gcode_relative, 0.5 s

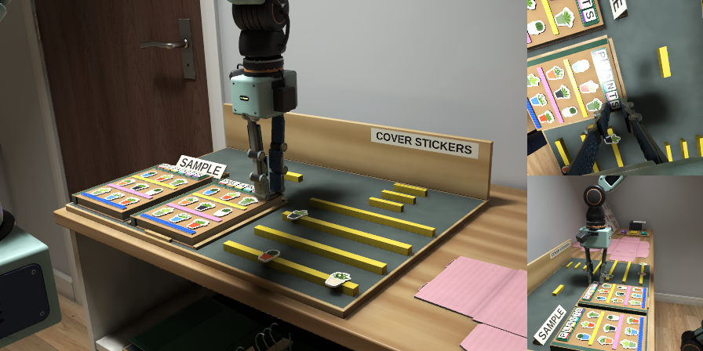R 557 107 54, -1 1 -100, 99 10 -1, 26. Camera -84 -603 400, 63 71 -33, 73 -68 -6

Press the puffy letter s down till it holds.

G91 G1 X0.2 Y0.2 Z6.7
